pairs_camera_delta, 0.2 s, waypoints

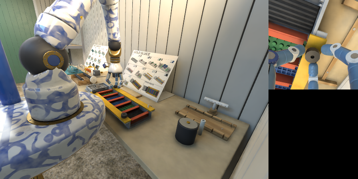R -120 -27 797, -4 92 39, 87 -16 46, 33, tips 0 -24 146, 21 12 147, -21 12 147. Base. Camera 348, 4 -92 -38

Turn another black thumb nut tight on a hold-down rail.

position x=+0 y=+0 z=+0 rotation rx=+1.1 ry=-24.5 rz=-10.0 thumb thumb_x=+0 thumb_y=+0 thumb_z=+0 index index_x=-1 index_y=+0 index_z=+0 middle middle_x=+0 middle_y=+0 middle_z=+0 | base forward=+0 left=+0 turn_left=+0.0
